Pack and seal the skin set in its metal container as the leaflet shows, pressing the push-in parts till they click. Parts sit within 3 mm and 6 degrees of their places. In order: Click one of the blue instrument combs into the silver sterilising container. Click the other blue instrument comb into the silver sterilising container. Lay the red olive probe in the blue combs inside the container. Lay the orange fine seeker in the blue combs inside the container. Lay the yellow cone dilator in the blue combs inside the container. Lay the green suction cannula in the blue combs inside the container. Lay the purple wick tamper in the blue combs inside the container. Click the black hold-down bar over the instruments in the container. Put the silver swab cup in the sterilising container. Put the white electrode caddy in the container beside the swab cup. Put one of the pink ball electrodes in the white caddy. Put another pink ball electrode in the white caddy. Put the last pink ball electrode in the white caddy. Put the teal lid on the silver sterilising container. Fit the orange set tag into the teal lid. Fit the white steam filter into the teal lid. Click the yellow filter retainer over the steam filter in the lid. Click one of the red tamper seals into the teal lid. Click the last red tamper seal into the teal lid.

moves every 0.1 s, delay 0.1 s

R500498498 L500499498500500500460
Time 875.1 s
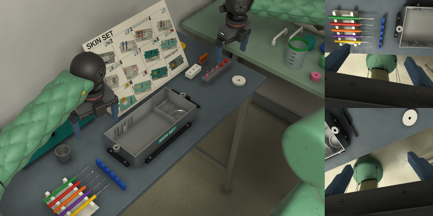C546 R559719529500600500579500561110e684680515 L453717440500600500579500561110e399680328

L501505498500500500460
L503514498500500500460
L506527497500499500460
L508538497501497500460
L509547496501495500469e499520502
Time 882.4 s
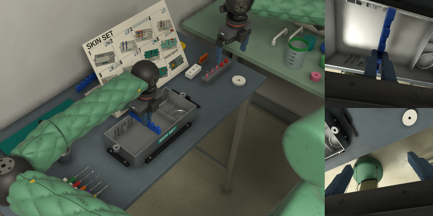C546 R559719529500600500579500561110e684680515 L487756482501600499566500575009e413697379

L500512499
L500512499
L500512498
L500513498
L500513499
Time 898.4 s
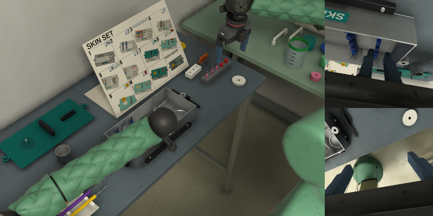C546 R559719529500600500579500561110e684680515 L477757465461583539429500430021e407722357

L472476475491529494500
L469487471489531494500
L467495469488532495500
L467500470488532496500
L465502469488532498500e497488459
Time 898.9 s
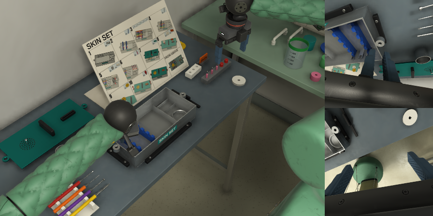C546 R559719528500600500579500561110e684680515 L463746452490593536403499475017e399711328

L464503468487532500500e498487468
L463502467487532502500
L464503468488532503500
L463504467489531505500
L464508469491527505500
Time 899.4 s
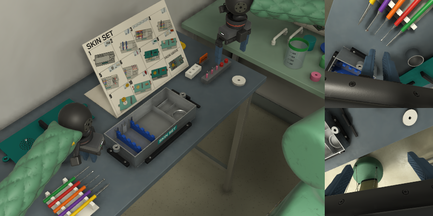C546 R559719529500600500579500561110e684680515 L443748435505599514406500534017e399704308

L464512470492523505500
L471518476494516504500
L480522483497509503500
L489522491499504501500
L496518496e500503501
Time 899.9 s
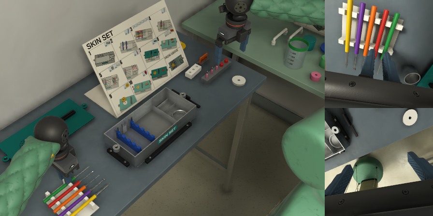C546 R559719529500600500579500561110e684680515 L427757421501600501424500565017e400705297

L500510499e500502507
L501502500500500501500
hold
hold
hold
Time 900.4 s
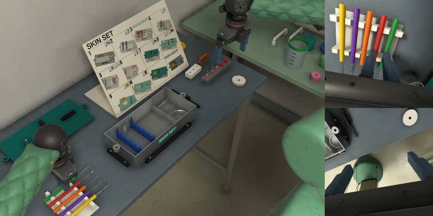C546 R559719529500600500579500561110e684680515 L426762420500600500425500566017e400705296

hold
L501498500
hold
L501498499
L501498499
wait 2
L500502497
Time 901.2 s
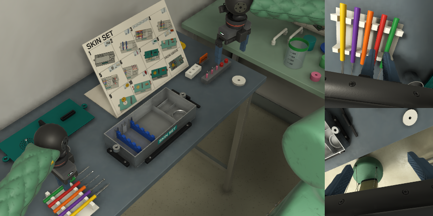C546 R559719529500600500579500561110e684680515 L426762421500600500425500566017e400705297

L499506494
L498508491
L499509491
L499511494
L500511498
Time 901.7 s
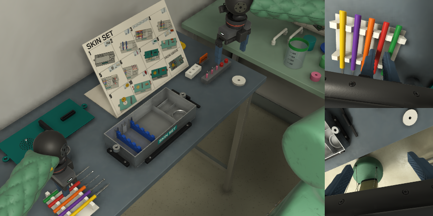C546 R559719529500600500579500561110e684680515 L425766417500600500425500566017e401706294

L500508499
L500504499
L501501499
hold
hold
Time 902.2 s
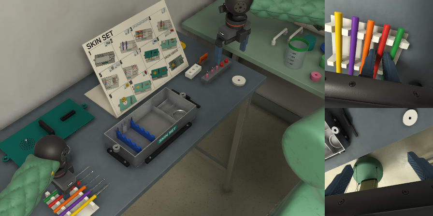C546 R559719529500600500579500561110e684680515 L425770417500600500425500566017e401708293

L500499499500501500492
hold
hold
hold
L501498500500499500497
hold
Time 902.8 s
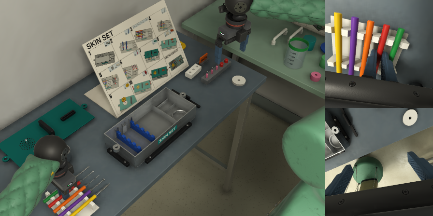C546 R559719529500600500579500561110e684680515 L425770417500600500425500567010e401708293

L501498499500500500500
hold
L500499499
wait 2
L501488500
L503476501
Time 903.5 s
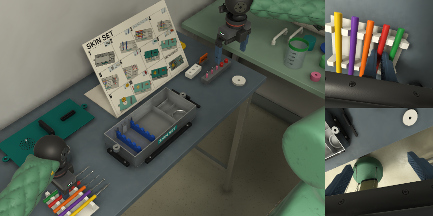C546 R559719529500600500579500561110e684680515 L425769417500600500425500566010e401708293

L512467508
L523465517499500499500
L534473527497500497500e494497547
L543483533496500496500e495500557
L548491537496500496500e498505563
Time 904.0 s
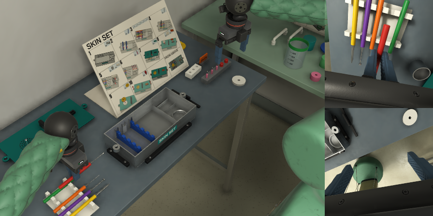C546 R559719529500600500579500561110e684680515 L436755427503600497425504566010e399705304

L551494539496500495500e502509568
L552496539496500494500e506508570
L552496538496500494500
L552496539496500495500
L550497538496500495500
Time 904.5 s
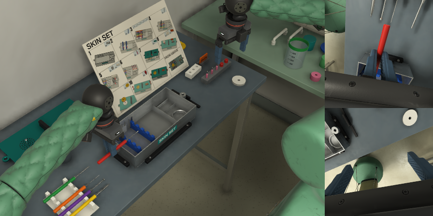C546 R559719529500600500579500561110e684680515 L463753448512599489426516565010e400707337

L548500536496500495500
L543505532497500496500
L534512526498500497500e517510542
L524518518
L514521509
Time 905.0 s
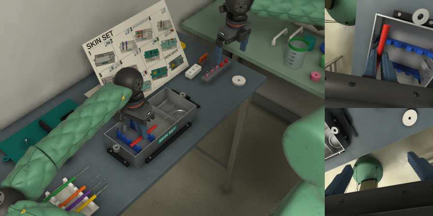C546 R559719529500600500579500561110e684680515 L486756466519597483427526564010e409712367

L506520503
L501511500
hold
hold
hold
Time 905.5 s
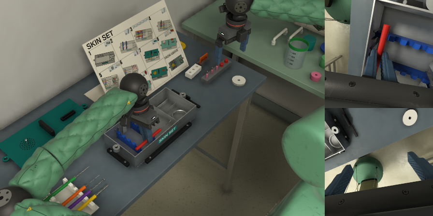C546 R559719529500600500579500561110e684680515 L489763468519597483427526564010e411716370

hold
hold
L499499498
hold
L499499498
hold
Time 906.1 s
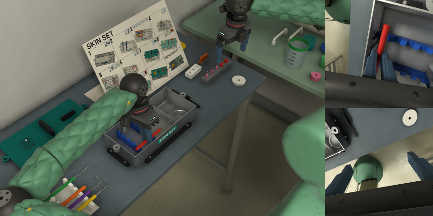C546 R559719529500600500579500561110e684680515 L488763468519597483427526564010e411716370

hold
hold
L500504498
L500509498
L500511499
L500511499
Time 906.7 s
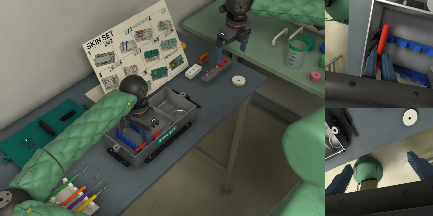C546 R559719529500600500579500561110e684680515 L488766468519597483427526564010e411717370

L500508499
L500505499
hold
hold
L499500499500500500504
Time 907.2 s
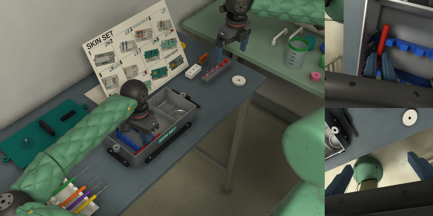C546 R559719529500600500579500561110e684680515 L488770468519597483428526564010e411719370

hold
hold
hold
hold
L498489500
L496477500
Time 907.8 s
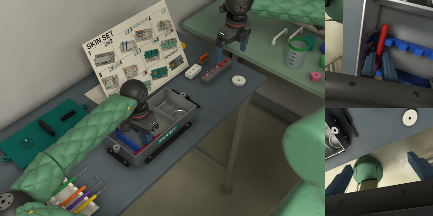C546 R559719529500600500579500561110e684680515 L488770468520597483428526564014e411719370

L490466493501500500500
L483463484502500501503
L472468473502500503500
L463477465503500504500
L456487459504500504500
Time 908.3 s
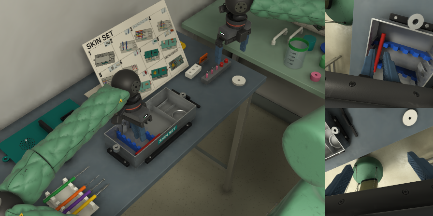C546 R559719529500600500579500561110e684680515 L481755462517597485427523564017e407711362

L454493457504500505500e485490445
L453496456504500505500
L453496457505500505500
L453496456505500505500
L455496458504500506500
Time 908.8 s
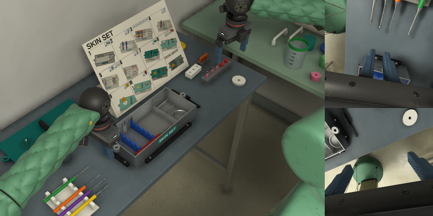C546 R559719529500600500579500561110e684680515 L456751440509599493425511566017e399706328

L456500459503500505500
L461506463503500504500e503496451
L468514470e504499462
L477520478501500502500e504504475
L488522488e502507488
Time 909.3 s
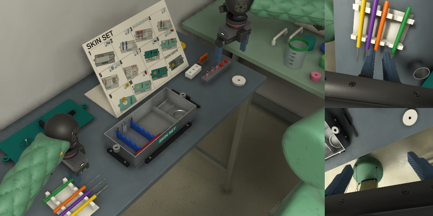C546 R559719529500600500579500561110e684680515 L434753420501600500425501566017e400703298

L496519496e500506498
L500511499
L501503499
hold
hold
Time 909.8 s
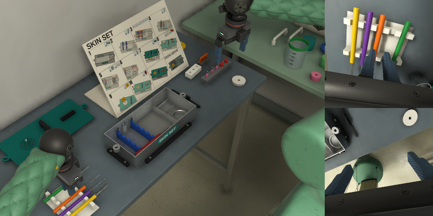C546 R559719529500600500579500561110e684680515 L430762416500600500425500566017e400705293

hold
hold
L501499500
hold
L501498500
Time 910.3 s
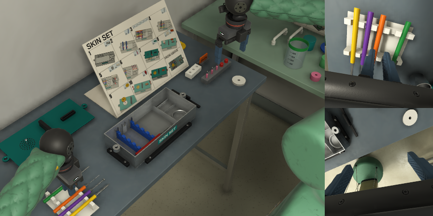C546 R559719529500600500579500561110e684680515 L431762416500600500425500566017e400705294

L501498500
hold
hold
L500502496
L500506493
L499509491
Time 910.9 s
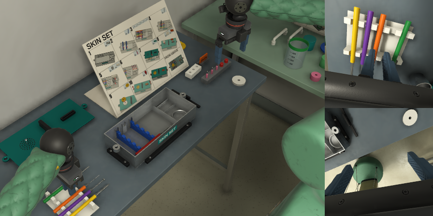C546 R559719529500600500579500561110e684680515 L431762416500600500425500566017e400705293

L499509492
L500510495
L500511498
L500509499
L501504499
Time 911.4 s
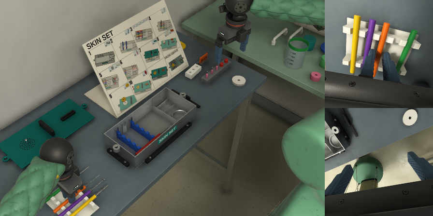C546 R559719529500600500579500561110e684680515 L430768413500600500425500566017e401707290

L501501499
hold
hold
L501498499500500500492
hold
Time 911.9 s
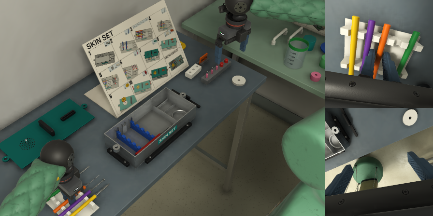C546 R559719529500600500579500561110e684680515 L430770413500600500425500566017e401707290

hold
L501499499500500500497
hold
hold
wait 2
L501489499
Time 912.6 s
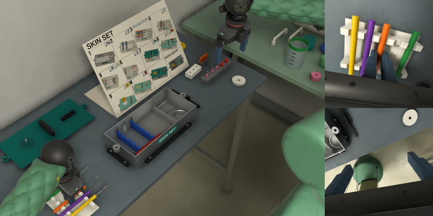C546 R559719529500600500579500561110e684680515 L430770413500600500425500566010e401707290

L502479501
L506470508501500500500
L511468518501500501500
L517473529501500502500
L522480540502500503500e494500552
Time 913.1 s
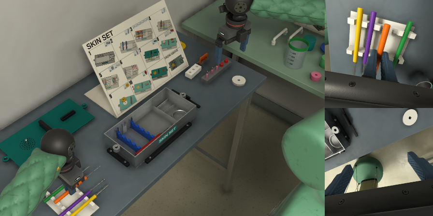C546 R559719528500600500579500561110e684680515 L433759417499600501425499566010e400705295

L526488547503500504500e495501557
L528493550505500504500e499503562
L530496550505500504500
L529496548505500505500
L529496550505500505500
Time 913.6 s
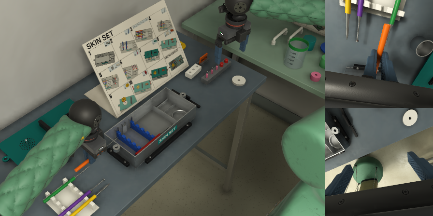C546 R559719529500600500579500561110e684680515 L446753442493600506425490566010e398706323

L528496550504500505500
L528497549504500505500
L527499547505500504500e515502556
L524503543504500503500
L521506538503500503500
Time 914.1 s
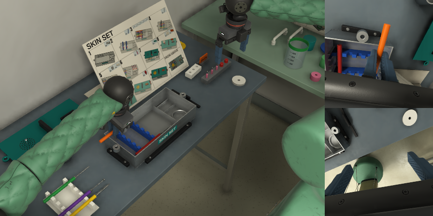C546 R559719529500600500579500561110e684680515 L461753470484598514427479565010e404707355

L517513529502500502500
L513519521502500501500
L507520510
L502516503
L500509499
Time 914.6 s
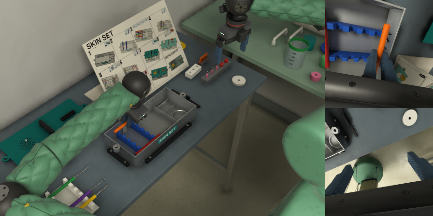C546 R559719529500600500579500561110e684680515 L469761485481597517427475564010e410711370

hold
hold
hold
hold
hold
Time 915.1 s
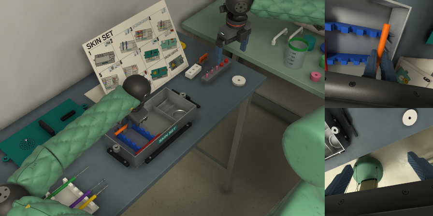C546 R559719529500600500579500561110e684680515 L470763485481597517427474564010e410713370

L499498498
hold
hold
hold
L500504498
L500510498
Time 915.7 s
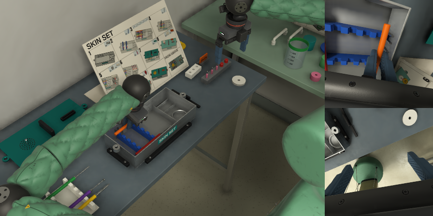C546 R559719529500600500579500561110e684680515 L469763485481597517427474564010e410712370

L500512499
L500511499
L500507499
L500504499
L500501499
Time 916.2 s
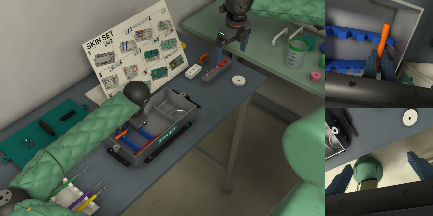C546 R559719529500600500579500561110e684680515 L469770485481597517427474564010e410716370

hold
hold
L500500498500500500504
L501500498
hold
hold
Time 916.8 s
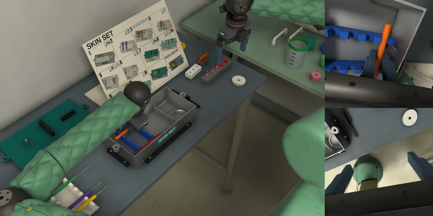C546 R559719529500600500579500561110e684680515 L470770485481597517427474564014e411716370

hold
hold
L502490497
L502480495
L499469489
L494464481499500499503
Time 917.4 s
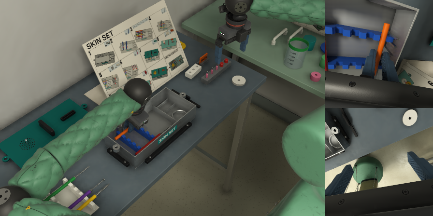C546 R559719529500600500579500561110e684680515 L470765484481597517427474564014e410714370

L488468469498500498500
L483476458498500497500
L479485449497500496500e484492454
L479492446496500495500
L478495445495500495500
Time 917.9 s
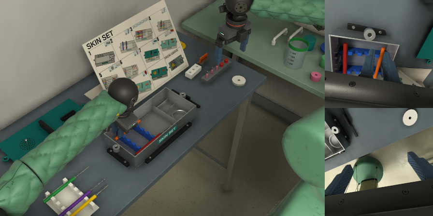C546 R559719529500600500579500561110e684680515 L462752463486598513426480565017e403707352

L478496444495500495500
L478497444495500495500
L478497444495500495500
L477497443496500495500
L479499446496500496500e500494443
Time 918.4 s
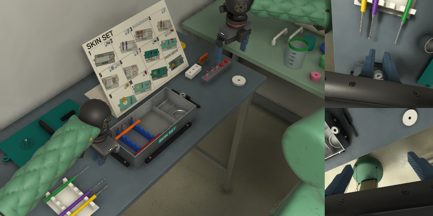C546 R559719529500600500579500561110e684680515 L450750434495600505425492566017e398705320

L480503449496499497500e503494449
L482507456497500497500
L486514465498500498500
L490520475499500499500
L495521487
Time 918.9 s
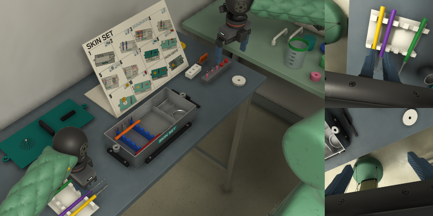C546 R559719528500600500579500561110e684680515 L441755410500600501425499566017e401703292

L498519494499500500500
L500510499
hold
hold
hold
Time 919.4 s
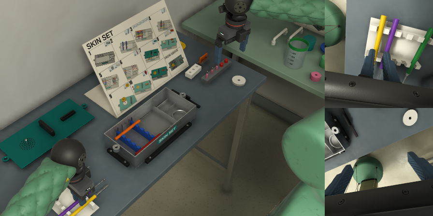C546 R559719529500600500579500561110e684680515 L440762408500600500425500566017e402705287

hold
hold
L501499500
L502499500
hold
hold
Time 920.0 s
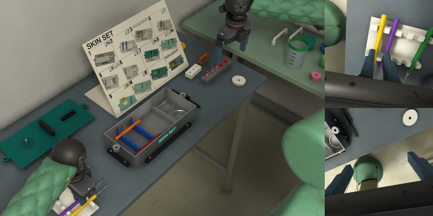C546 R559719529500600500579500561110e684680515 L440762408500600500425500566017e402705288

hold
L500502497
L499505494
L498508492
L498509492
L499511494
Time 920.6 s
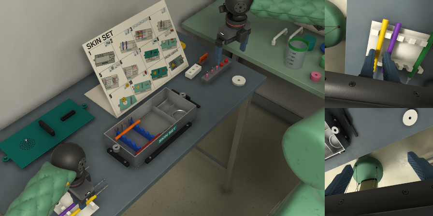C546 R559719529500600500579500561110e684680515 L440765406500600500425500566017e402706286

L500511497
L501508499
L501504500
hold
hold
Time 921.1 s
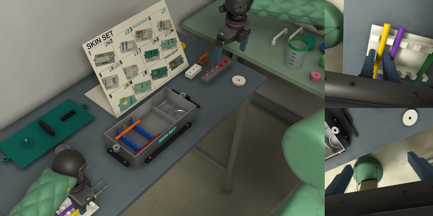C546 R559719529500600500579500561110e684680515 L439770405500600500425500566017e403707284

L500499499500500500491
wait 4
L501499499500500500497
hold
hold
L501488500
L502476502
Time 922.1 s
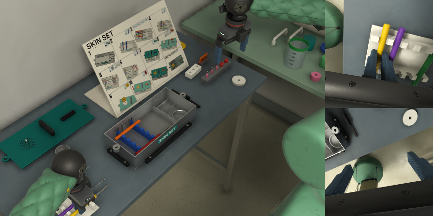C546 R559719529500600500579500561110e684680515 L439770405500600500425500566010e403707284

L508468511e495493520
L516466522e492493535
L525473535e491500553
L531481545e491505564
L535490551e494506571
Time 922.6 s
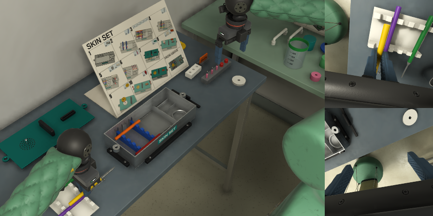C546 R559719528500600500579500561110e684680515 L445756414500600500425500566010e400704297

L536494552
L536496551
L537497551
L536496551e511505571
L535497551501500500500e515503569
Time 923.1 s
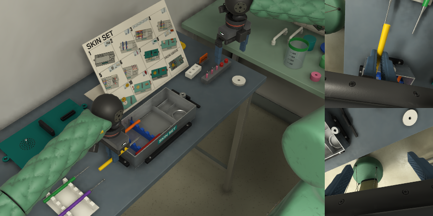C546 R559719529500600500579500561110e684680515 L464753443500600499425501566010e400708335

L532500547e516505560
L530505543e517507553
L524513534
L518518525
L510521514
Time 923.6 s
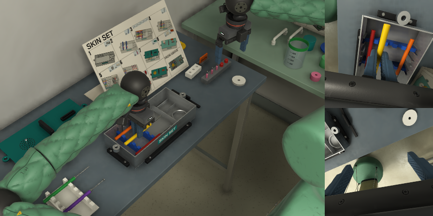C546 R559719529500600500579500561110e684680515 L481755468500600499425501566010e408709366

L503519504
L500512500
hold
hold
L501498498
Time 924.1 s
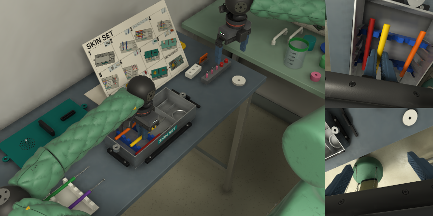C546 R559719529500600500579500561110e684680515 L484764472500600500425500566010e410714370

L501499498
L500504499
L499509499
L499511499
L500510499
